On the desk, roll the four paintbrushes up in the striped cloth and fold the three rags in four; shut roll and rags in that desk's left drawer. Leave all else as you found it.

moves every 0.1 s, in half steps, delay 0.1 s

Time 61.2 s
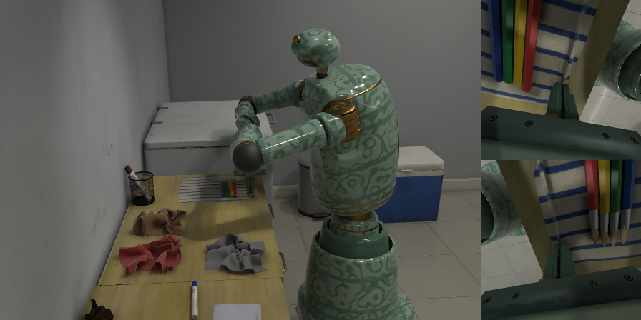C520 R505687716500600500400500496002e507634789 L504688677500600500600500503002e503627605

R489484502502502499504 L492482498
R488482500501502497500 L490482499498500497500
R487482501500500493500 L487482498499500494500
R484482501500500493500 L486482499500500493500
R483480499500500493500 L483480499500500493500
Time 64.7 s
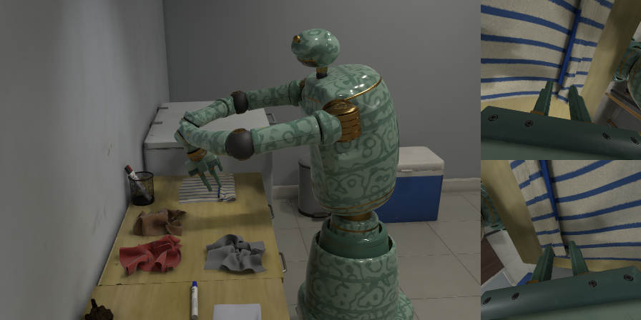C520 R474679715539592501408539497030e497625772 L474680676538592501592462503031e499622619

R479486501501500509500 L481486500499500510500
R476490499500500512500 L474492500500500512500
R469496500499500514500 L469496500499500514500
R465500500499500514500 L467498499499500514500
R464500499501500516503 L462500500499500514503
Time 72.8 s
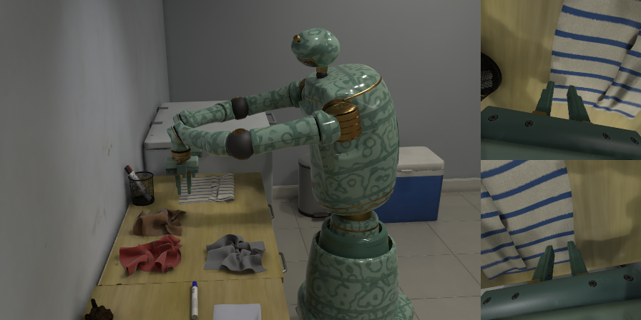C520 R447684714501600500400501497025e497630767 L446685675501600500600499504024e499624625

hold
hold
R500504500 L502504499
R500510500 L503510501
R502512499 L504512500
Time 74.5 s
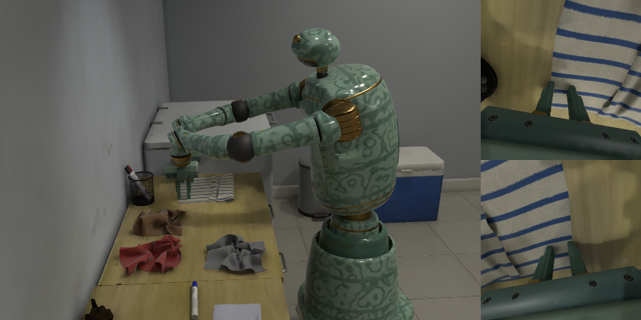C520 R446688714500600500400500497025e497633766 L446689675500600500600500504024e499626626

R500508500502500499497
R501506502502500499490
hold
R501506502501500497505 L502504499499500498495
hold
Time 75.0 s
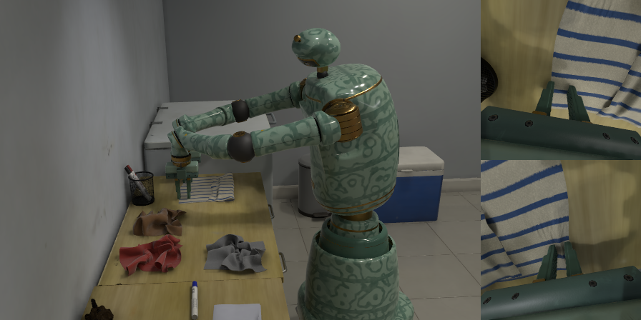C520 R446688714500600500400500497015e497633765 L446689675500600500600500504024e499627626

hold
R501506502500500500500
R501506502500500500495 L501506502500500500496
hold
hold
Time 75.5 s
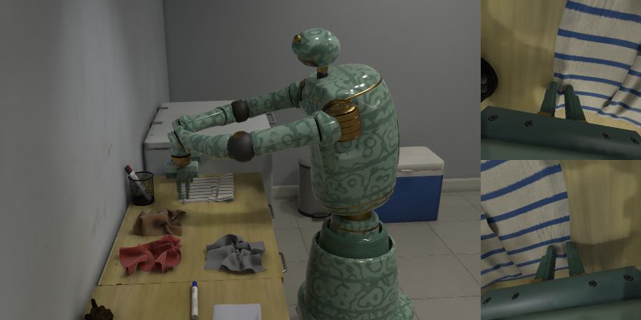C520 R446688714500600500400500497015e497633765 L446689675500600499600500504015e499626626

L502504499
R501506502502500499496 L502504499502500499496
hold
hold
L501506502
R503506501500500500497 L501506502499500498497
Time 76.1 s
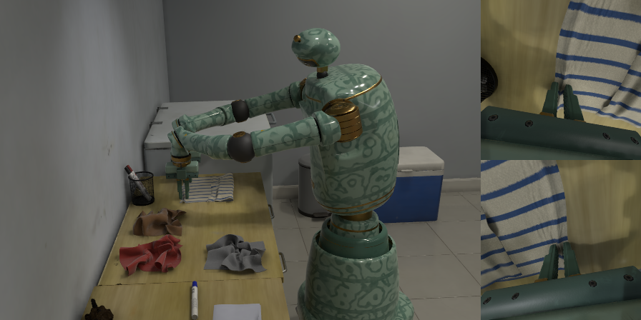C520 R446688714500600500400500497011e497633765 L446689675500600500600500503011e499627626

R503506501500500500506
hold
L502504499500500500503
R501506502501500497497 L502506499500500500497
L500506500500500500497
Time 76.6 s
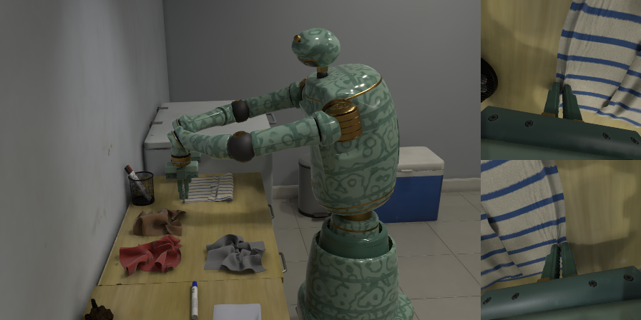C520 R446688714500600500400500497006e497633766 L446689675500600500600500503009e499627626

R501506502502500499505 L500504500500500500505
hold
R501506502500500500497 L502506499500500500497
hold
hold
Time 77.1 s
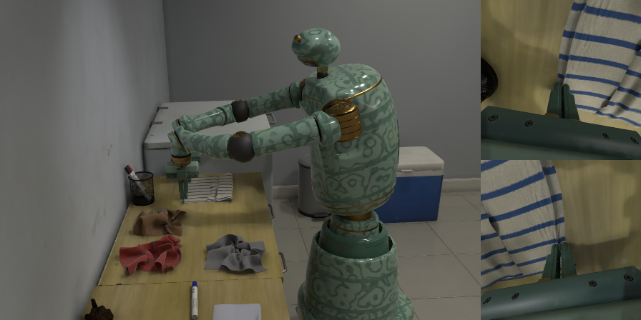C520 R446688714500600500400500497004e497633765 L446689675499600500600501503002e499627626

hold
hold
L500506500501500497504
R501506502502500499504
hold
hold
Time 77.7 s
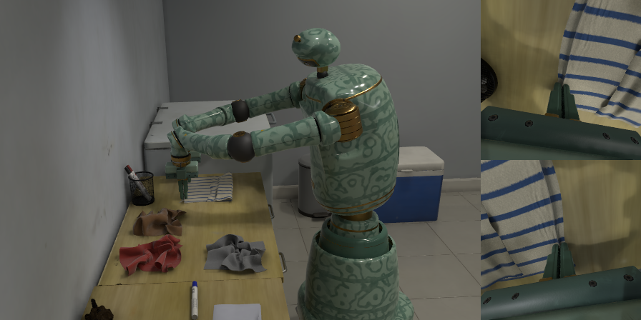C520 R446688714500600500400500497002e497633765 L446689675500600500600500503002e499627627

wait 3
R507490500 L506488499
R512474500 L512472500
R514460501 L514460501
R517458501500498500500 L520460502
R522460501 L522462501
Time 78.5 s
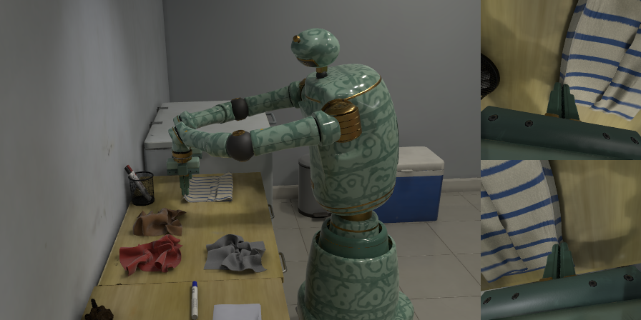C520 R448683714500600500400500497002e497630767 L448684675500600500600500503002e499624624

R523462500 L523464500
R527464502 L526464500
R529464501 L531464500
R532466502 L533466501
R535466500 L535466500
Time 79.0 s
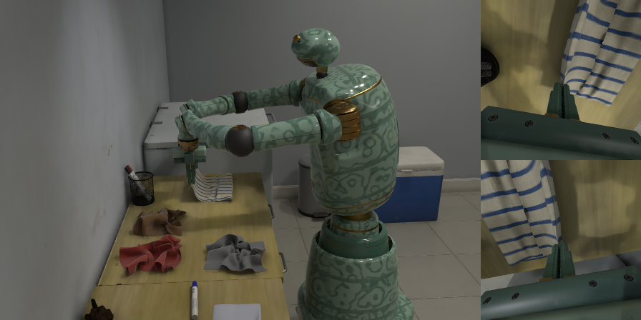C520 R454673714500600500400500496002e497624773 L454674675500600500600500503002e498619618

R540468501 L540468501
R543468502 L545470500
R545472500 L547474499
R545476500 L545476500
R540480501 L540480501499500498500
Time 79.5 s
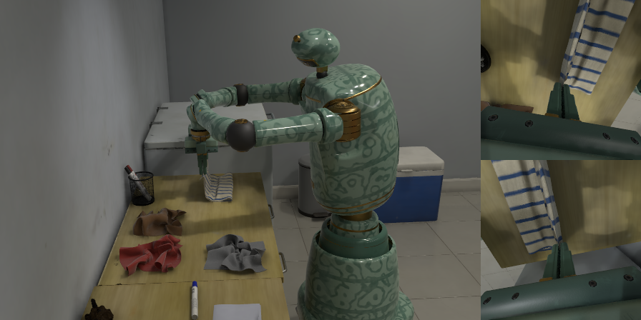C520 R465665715500600500400500496002e498618779 L465665676499600500600501503002e499613611

R533484501 L534484502
R527486502 L529488501
R523488500 L523488500
R518490498 L518488498
R512488500 L513488499
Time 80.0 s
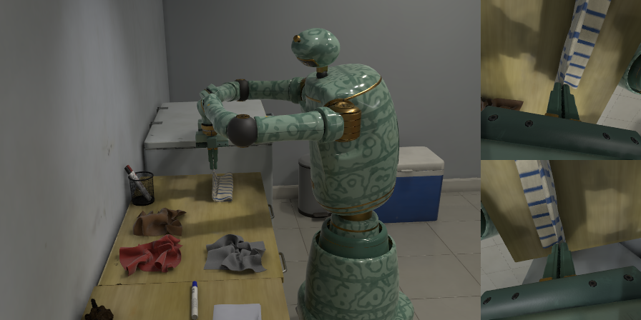C520 R474661715500600500400500496002e500614782 L473661676500600500600500503002e500608608

R510486501 L510488501
R508488502 L508488502
R507488500 L507488500
R506488499 L507488500
R504492500 L504492500
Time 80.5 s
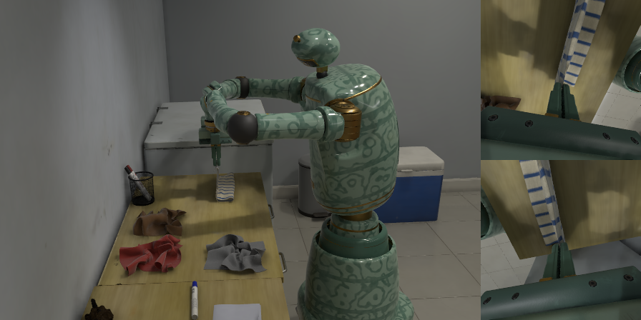C520 R476658715501600500400501496002e500611783 L476658676500600500600500503002e500606608

hold
hold
hold
hold
R522502501499500503500 L522504501499500503500
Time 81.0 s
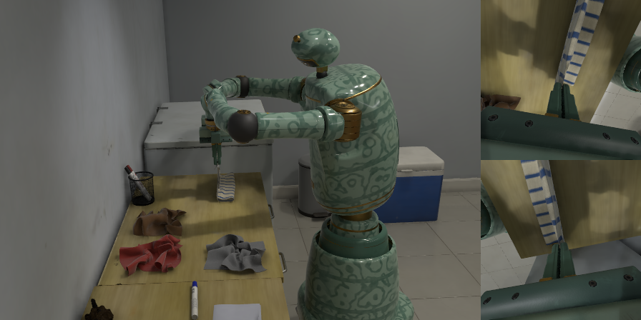C520 R477657715501600500400501496002e500611783 L476657676500600500600500503002e500605608

R542508500500500507500 L540510501499500506500
R549512500500500507500 L549512500500500507500
R549514500499500506500e507514512 L549514500500500507500
R545518500500500507500 L545518500500500507500
R543520502501500509500 L543522502500500507500
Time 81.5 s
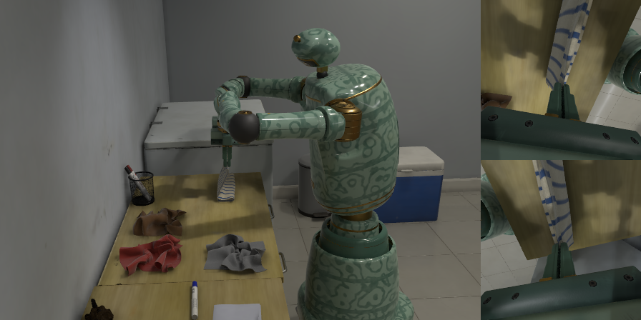C520 R486659715495600500400495496002e502612787 L486660677494600500600506503002e501605605

R543524502501500509500 L542524500500500507500
R540528501500500507500 L539526499500500507500
R535530500498500508500 L535530500500500507500
R531532500499500510500 L533534501499500510500
R529536501501500509500 L531538500499500510500
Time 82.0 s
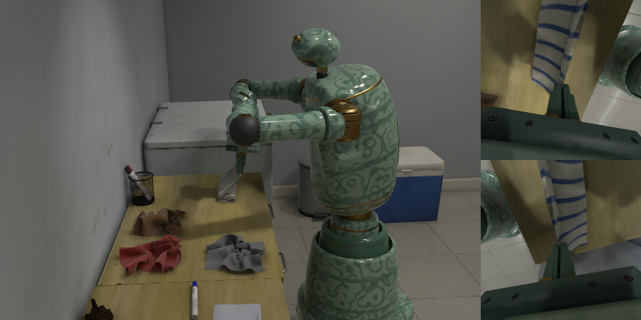C520 R497667716487599499401487496002e503616789 L496667677487599500599513503002e501608605

R526538500501500509500 L526538500499500510500
R522536501499500510500 L522536501500500507500e498530508
R517536501499500510500 L516536499500500507500
R514534501501500509500 L512534500499500510500
R510532501501500509500 L509532499499500510500
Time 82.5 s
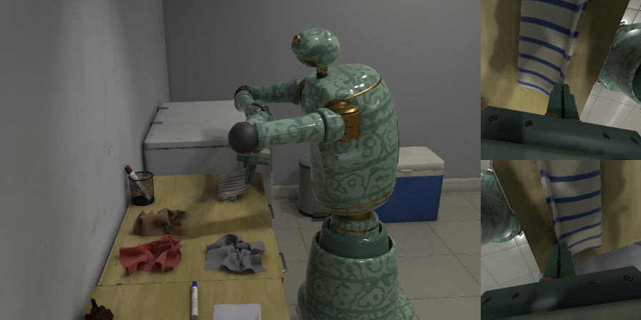C520 R503677716478598499402478497002e504624788 L503678677479598499598521503002e500614607

R507528500 L509528499
R506524501 L506524501
R503522501 L503522501
R501518502e508524502 L502518499
R500510500 L502510499
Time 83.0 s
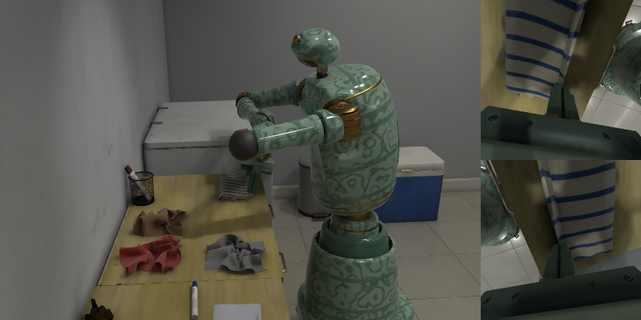C520 R505685716475597499403475497002e505630788 L504685677475597499597525503002e500620609

hold
hold
hold
R503500501500500500512 L500498500501500502512
hold
hold
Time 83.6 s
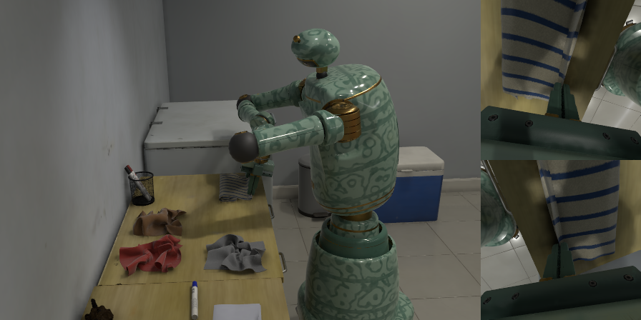C520 R505686716475597499403475497011e506632788 L504687677474597499597526503008e501621608

R500498500
R500498500501500497500 L500500500500500496500
R502500499500500493500 L503500501499500491500
R504502500501500486500 L504502500501500486500
R508502502500500481500 L507502500501500483500
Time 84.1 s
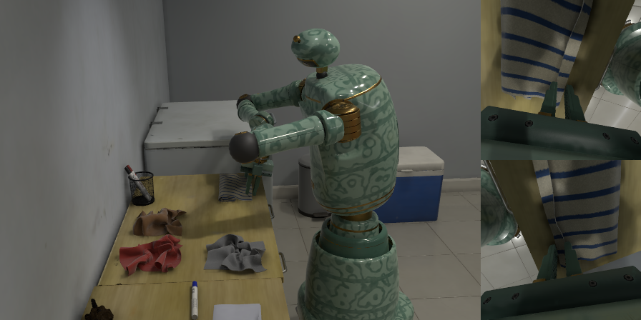C520 R505686716477597499403477497014e506632788 L504687677477597499597523503014e501621608

R510502501499500479500 L510502501500500481500
R512502500499500479500 L512502500501500478500
R513502499501500483500 L514502501501500483500
R518500498 L519502500501500490500
R522500501500500496500 L522500501
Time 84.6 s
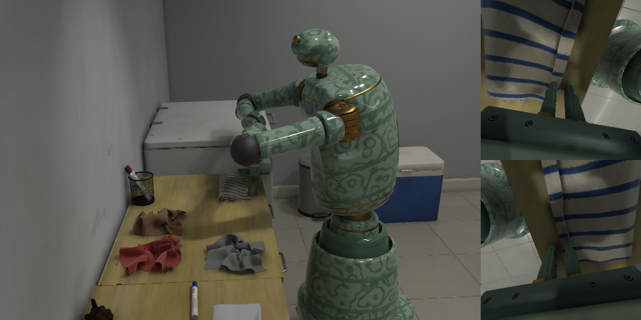C520 R507687716495600500400495496014e506631789 L507688677494600500600506503014e502623606

R522500501 L522498501499500498500
R522500501501500497500 L522498501500500496500
R522500501500500496500 L521500499
R522498501500500496500 L521500499501500497500
R522498501501500497500 L522500501500500496500
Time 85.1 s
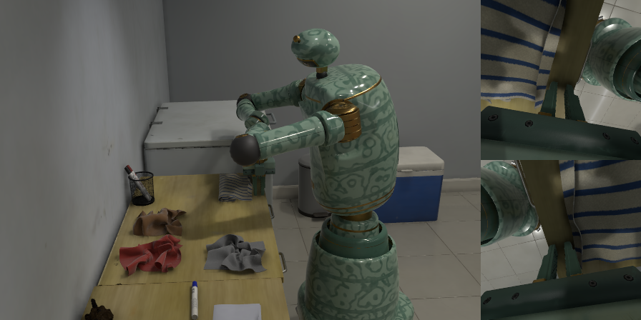C520 R513687716498600500400498496014e506631789 L512688677498600500600502503014e501623606

R516500499501500497500 L517500501
R509500499
L503498501
hold
hold
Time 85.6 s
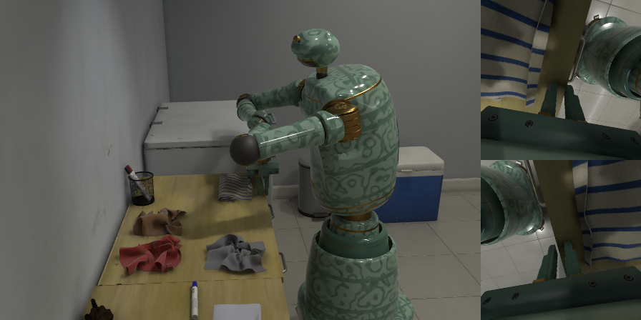C520 R516687716500600500400500496014e506631788 L516688678500600500600500503014e501623607

R495486503 L497486502500500500508e500496500
R493474507 L492474502500500500516
R491468512 L487470506
R490470518 L482474509500500500511
R489474523 L472480515
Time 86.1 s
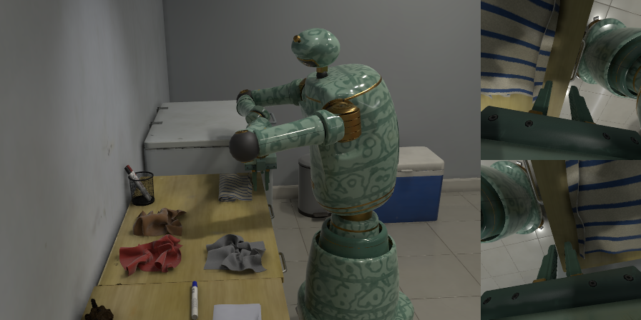C520 R514682718500600500400500496014e506628790 L513683679500600500600500503041e501620607

R487478529 L460484520500500500511
R487480536 L454486524
R487482541 L450488526501500502511
R487482541 L449490527
R486482539 L449490527500500500511
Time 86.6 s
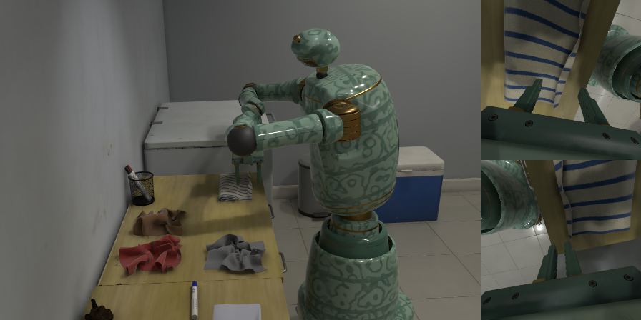C520 R511676727500600500400500496014e511622799 L501679684500600500600500503063e499617611

R485480540 L447490528
R486480542 L447490528501498502511
R487482541 L447490528e496506528
R488482538 L452490525
R493488523 L471494513
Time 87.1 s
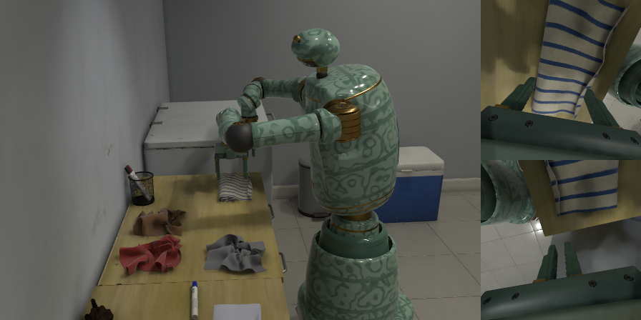C520 R506671738500600500400500496014e520618809 L487677692500600500600500504085e498617619

hold
L500500500
R500500500
L501502502500500500496
L501514502
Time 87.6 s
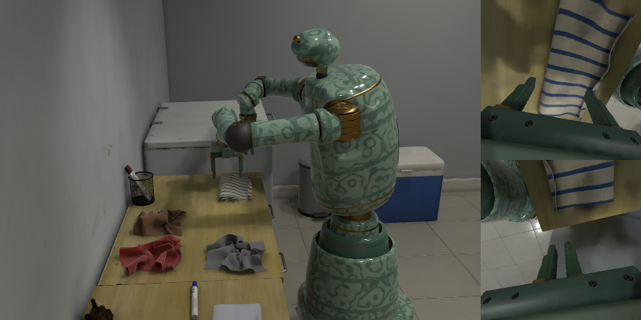C520 R506670740500600500400500496014e523617811 L484676693500600500600500504085e498617621

L498528501500500500497
L497534502
L499534503
L501526502
L501516502
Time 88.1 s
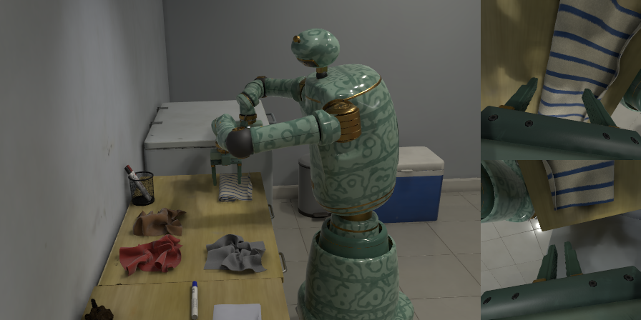C520 R506670740500600500400500496014e523617811 L484684693500600500600500504078e498622623

L500510500
L500510500
L502510499
L502508499
L500504500
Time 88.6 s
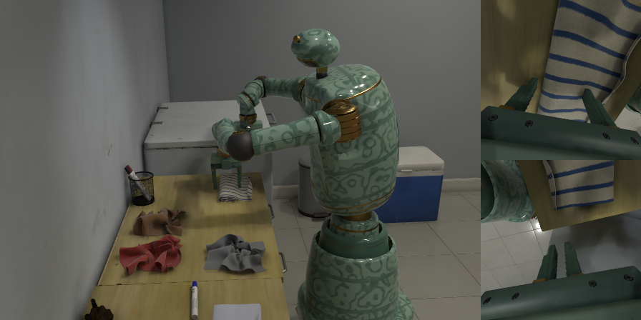C520 R506670740500600500400500496014e523617811 L484688693500600500600500504078e499625623

hold
L503500501
hold
hold
hold
L500498500500500500497
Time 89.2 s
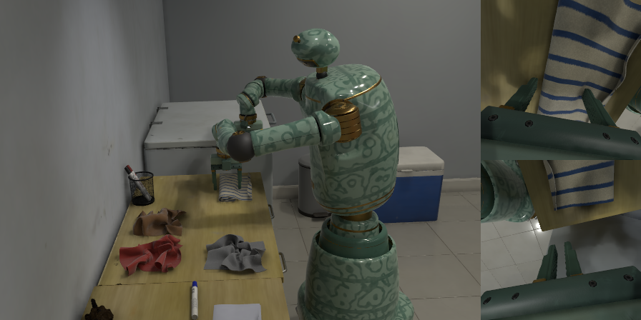C520 R506670740500600500400500496014e523617811 L484688694500600500600500504078e499625623

hold
L500498500500500500497
hold
L502500499500500500497
hold
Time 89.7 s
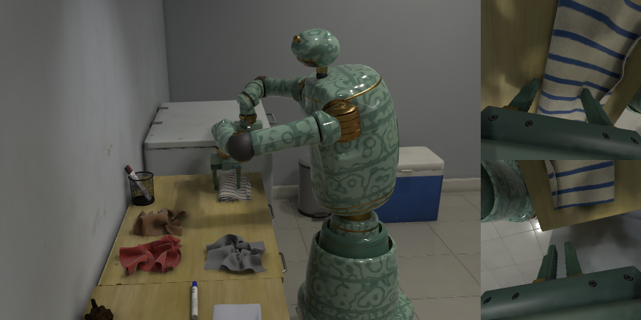C520 R506670740500600500400500496014e523617811 L484688694500600500600500504072e499625623

L502498499500500500497
L500498500
L500498500501500502497
hold
L503500501500500500497
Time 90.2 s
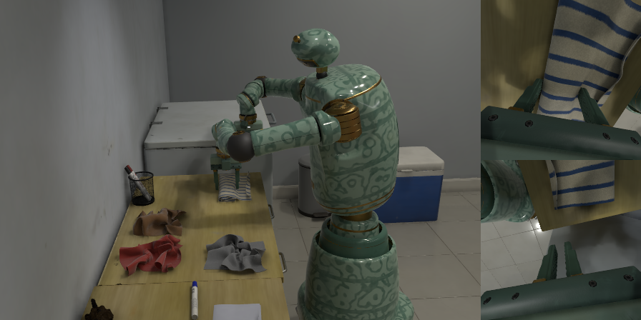C520 R506670740500600500400500496014e523617811 L484688693500600500600500504063e499625623

hold
L500500500500500500497
hold
L500498500500500500497
hold
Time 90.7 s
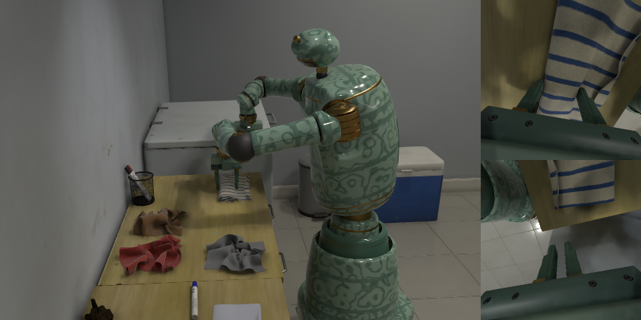C520 R506670740500600500400500496014e523617811 L484688694500600500600500504058e499625623

hold
hold
L502500499500500500497
L502500499500500500496
hold
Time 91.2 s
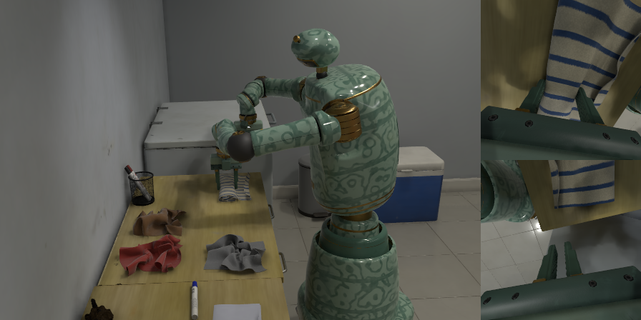C520 R506670740500600500400500496014e523617811 L484688694500600500600500504052e499625623

hold
hold
hold
hold
hold
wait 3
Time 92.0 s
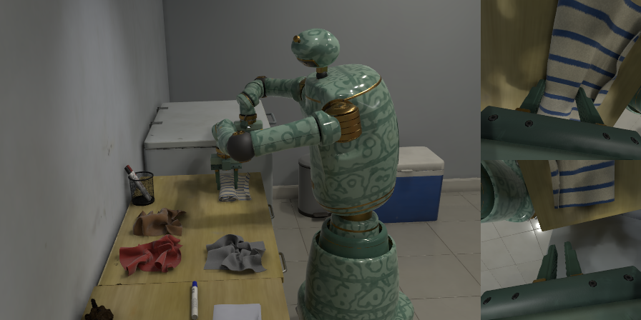C520 R506670740500600500400500496014e523617811 L484688693500600500600500504052e499625623

hold
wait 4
L500494500
L500488500
L500484500
L497484499
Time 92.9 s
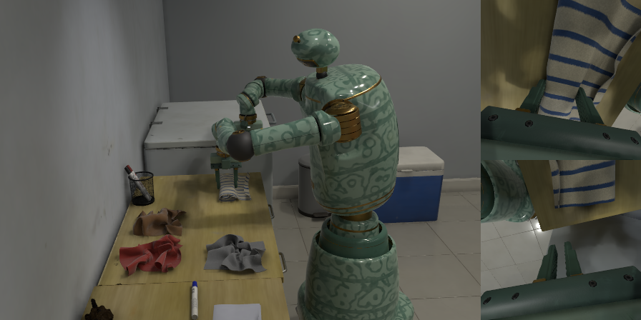C520 R506670740500600500400500496014e523617811 L484687693500600500600500504052e499624623

L496484500
L491484501
L484482501499502503500
L477480498499502506500
L471476499500500507500
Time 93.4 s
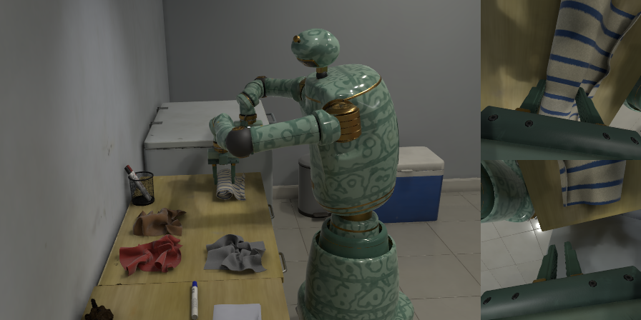C520 R506670740500600500400500496014e523617811 L480682693499600500600501503052e498622623

L467476499500498507500
L467476499500500507500
L467476499
L467476499501500506500
L467480499500500507500
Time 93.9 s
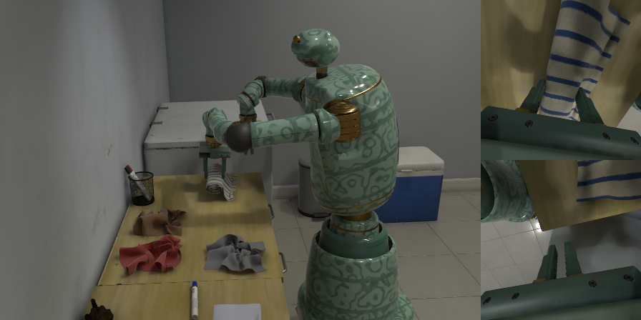C520 R506670740500600500400500496014e523617811 L471676693494600500600506503052e498618624

L464484499500500507500
L462486500501500509500
L462488500500500512500
L464490499499500510500
L464492499499500510500
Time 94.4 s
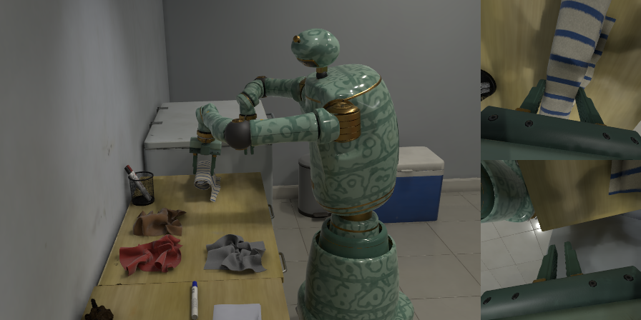C520 R506670740500600500400500496014e523617811 L461673693486599499599514503052e497616626

L461492498499500510500
L462492500501500509500
L462492500502500511500
L462492500500500512500
L466492498499500510500
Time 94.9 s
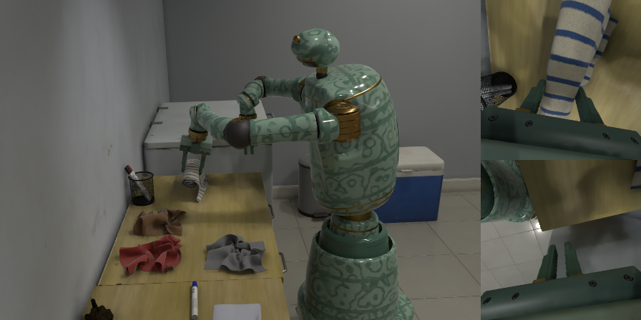C520 R506670740500600500400500496014e523617811 L451671692477597499597523503052e497616628

L480494498
hold
L500498500
hold
hold
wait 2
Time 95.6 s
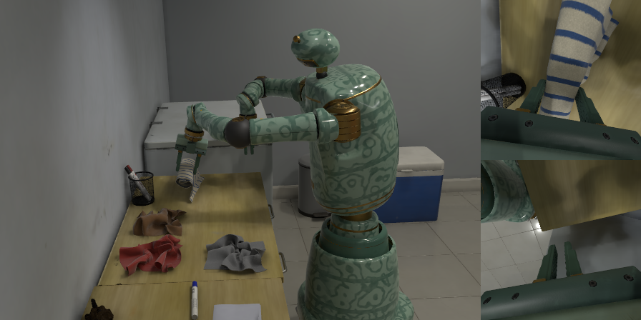C520 R506670740500600500400500496014e523617811 L447670692474597499597526503052e497616630

L503494501500500512500
L503490501500500523500
L502488499500500526500
L500488500500500526500
L500490500499500524500
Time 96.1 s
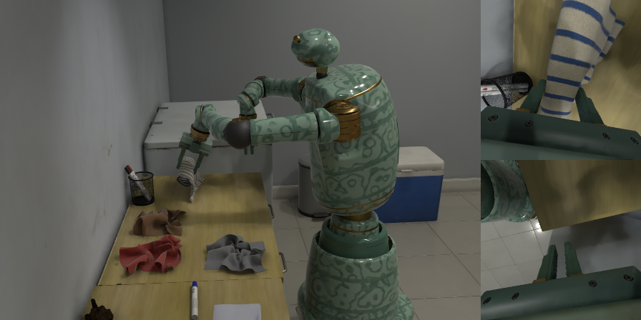C520 R506670740500600500400500496014e523617811 L447668692459591498591541503051e497616627

L502492499500500526500
L502494499500500526500
L502496499500500526500
L502498499500500526500
L500498500500500526500
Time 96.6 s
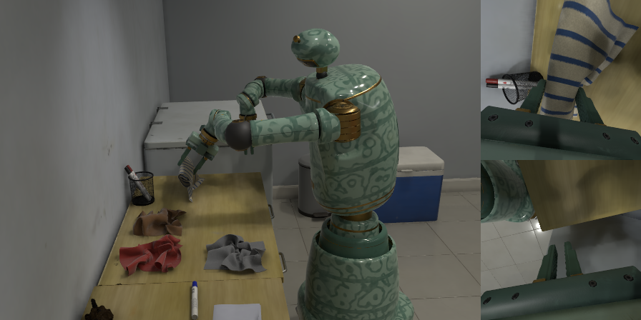C520 R506670740500600500400500496014e523617811 L447667692438578498578562503051e498616623

L500498500498500527500
L503498501500500526500
L503500501501500516500
L502500499500500504497
L502500499500500500496
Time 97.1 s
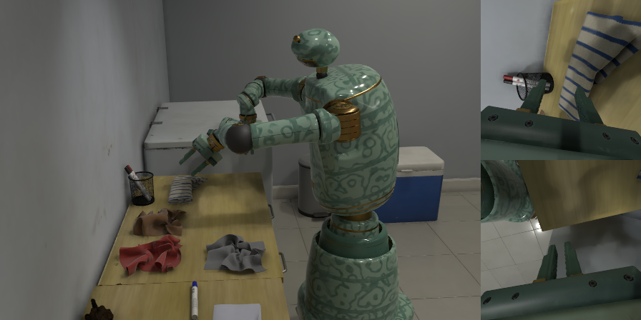C520 R506670740500600500400500496014e523617811 L447667692423564498564577502050e498619623

hold
L500498500500500500497
L500498500
L502498499500500500497
L503500501
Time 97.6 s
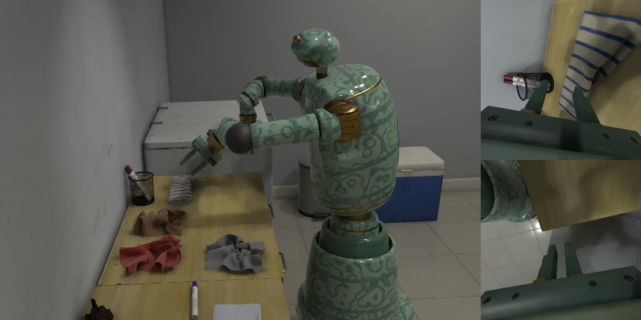C520 R506670740500600500400500496014e523617811 L447667692423564498564577502041e498619622

L502500499500500500497
hold
L500498500500500500497
hold
L501498502500500500497
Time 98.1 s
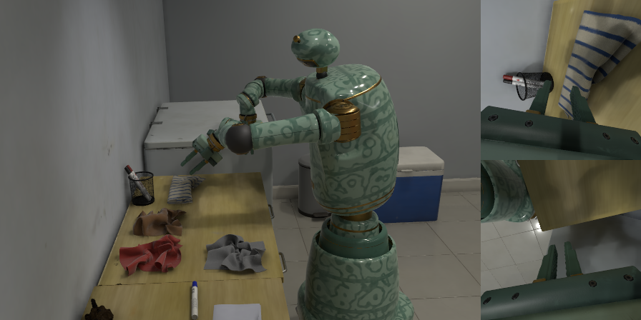C520 R506670740500600500400500496014e523617811 L447667692424564498564577502035e498619622

hold
L502498499500500500497
hold
L502498499500500500497
hold
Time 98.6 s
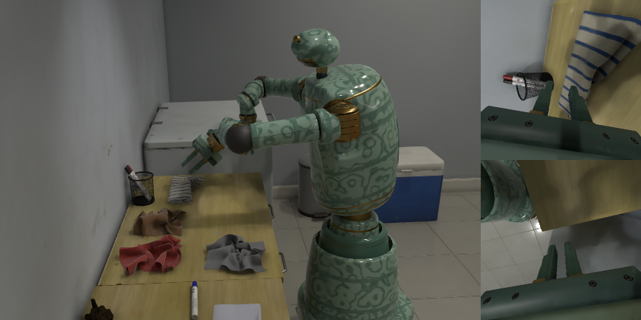C520 R506670740500600500400500496014e523617811 L447667692424564498564576502026e498619622

R495498496500500500506 L505498492501500497500
R479498489 L515496474500500488500
R466500483500500500507 L523494458500500481504
R461500482 L528492450500500477500
R461498482500500500506 L529492452500500477505
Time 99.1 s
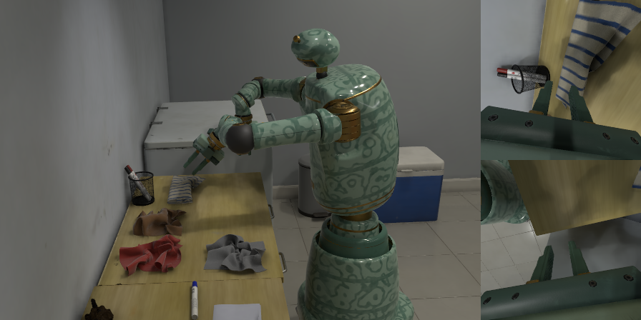C520 R500671738500600500400500496027e520617809 L450666686430572498572570502030e498617617

R463498483 L529492452500500477500
R460500480501500502507 L528492450501498476505
R455500476 L525494449501498476500
R449500470498500501508 L522494449501500476497
R437502463 L516496446505502478500
